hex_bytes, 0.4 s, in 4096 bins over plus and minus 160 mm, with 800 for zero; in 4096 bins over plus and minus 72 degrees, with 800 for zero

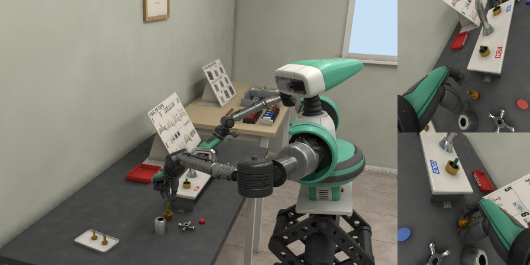R 60 791 1819, 0 100 0, -89 0 -45, 22, tips 15 28 124, 24 65 125, 7 64 125, -10 43 56, -22 42 51. L -90 723 1364, 0 100 0, 46 0 -89, 46, tips 14 -17 124, 24 -77 126, 6 -78 125, -10 -40 61, -22 -40 55. Base. Camera 812, 1 33 94, 100 -2 0

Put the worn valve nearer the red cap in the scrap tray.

800800800800800800ED080D7F78018008008007F78138088008008008008008008018047718008008008348008008008008008008008008008038048118007F5816800800800
